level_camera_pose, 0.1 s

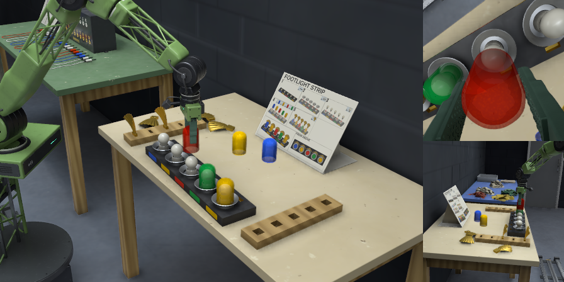R -70 781 1605, 0 100 0, -28 0 96, 56. Base. Camera 959, 0 44 90, 100 0 0
R483695651500600500472500596056 B500500500

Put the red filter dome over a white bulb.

R483700652500600500472500596053
